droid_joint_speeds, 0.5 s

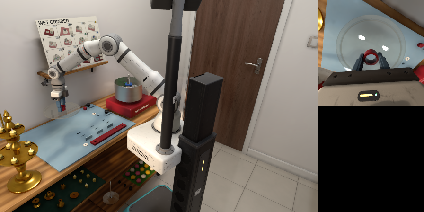R joints -34 45 80 0 54 -7, 585 356 943, 1 0 -100, 66 -75 0, 41. Torso joints 522. Base. Camera -656 809 1611, 62 -64 -46, -69 -72 6

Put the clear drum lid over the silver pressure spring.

[0.32, -0.38, 0.39, 0.00, -0.01, -0.32, 0.99, 0.000, 0.000, 0.000, 0.000]
